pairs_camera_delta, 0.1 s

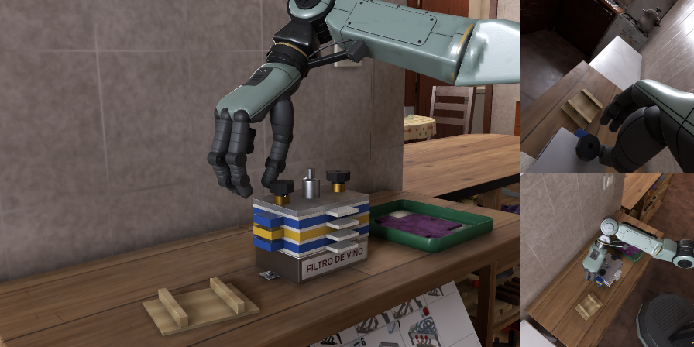R -1 9 729, 2 98 19, -80 13 -58, 31, tips 14 37 146, 30 87 150, 8 86 150, -14 48 80. Camera 286, -3 -98 -19

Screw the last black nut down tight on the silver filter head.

position x=+28 y=+0 z=+2 rotation rx=-0.1 ry=+0.3 rz=-0.1 grip=+15 thumb thumb_x=+2 thumb_y=-16 thumb_z=+2 index index_x=+0 index_y=+0 index_z=+0 middle middle_x=+0 middle_y=+0 middle_z=+0 ring ring_x=+0 ring_y=+0 ring_z=+0
